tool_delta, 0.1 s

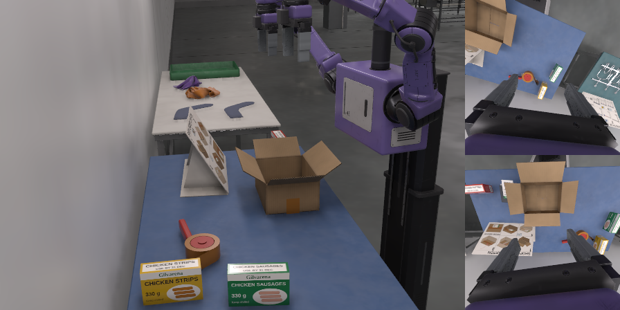R 110 252 1702, 0 100 0, 27 0 -96, 94. L 157 203 1283, 0 100 0, 27 0 -96, 94. Base. Camera 822, -1 35 94, 100 4 0

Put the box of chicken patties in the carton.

R504499499500499500500 L504499498500499500500 B502500495
